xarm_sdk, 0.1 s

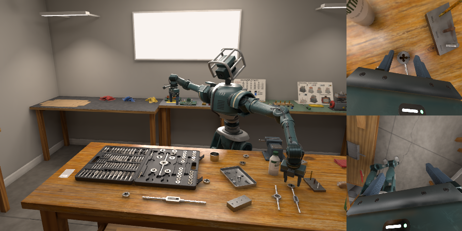R 301 -368 241, 0 1 -100, 0 -100 -1, 110. L 157 741 34, -28 -14 -95, -43 90 -1, 54. Base. Camera 1229 1502 756, -42 -86 -29, -90 44 -1
right.set_servo_cartesian([300.7, -367.9, 240.7, -179.6, 0.0, 0.0])
right.set_gripper_position(850)
left.set_servo_cartesian([156.7, 740.9, 34.1, -179.6, -18.4, -154.7])
left.set_gripper_position(414)
base.move(0.0, 0.0, 0.0)

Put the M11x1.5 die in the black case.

right.set_servo_cartesian([300.9, -367.8, 240.6, -179.6, 0.0, 0.0])
left.set_servo_cartesian([156.6, 741.1, 25.4, -179.6, -18.4, -154.7])
base.move(0.1, -0.1, 0.0)
